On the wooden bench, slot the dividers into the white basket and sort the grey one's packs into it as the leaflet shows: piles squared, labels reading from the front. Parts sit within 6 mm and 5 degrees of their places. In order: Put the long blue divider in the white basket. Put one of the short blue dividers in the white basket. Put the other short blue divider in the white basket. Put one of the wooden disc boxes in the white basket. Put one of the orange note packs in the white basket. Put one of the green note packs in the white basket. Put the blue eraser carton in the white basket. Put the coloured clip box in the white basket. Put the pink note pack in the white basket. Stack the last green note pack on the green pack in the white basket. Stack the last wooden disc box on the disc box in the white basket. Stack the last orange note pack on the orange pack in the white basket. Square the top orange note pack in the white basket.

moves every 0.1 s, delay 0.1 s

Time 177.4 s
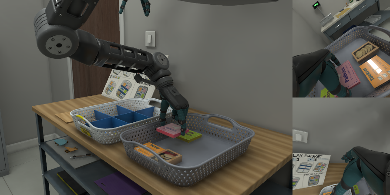C515 R485478544493600505599506515096t515488623i521606624m504606625r487607622e548404528 L523574443500600501434499575050t515498624i515410626m506456564r490458557e443501410

L489479540m500499499r499499499
L487492550
L486499554
L485500554
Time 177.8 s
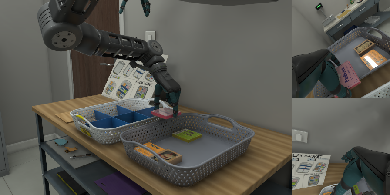C515 R485478544493600505599506515096t515488623i521606624m504606625r487607622e548404528 L517567463500600500434500575051t515498624i515410626m506455563r489457556e445496421

L485500554500501500500
L485500554
L487504549
L489509542e524492527
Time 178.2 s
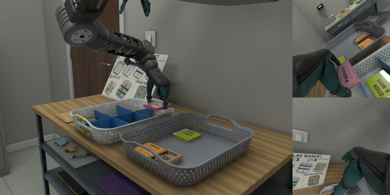C515 R485478544493600505599506515096t515488623i521606624m504606625r487607622e548404528 L510567486500600500435500576051t515498624i515410626m506455563r489457556e453493434

L493515527e520495519
L496516514
L498512503
hold
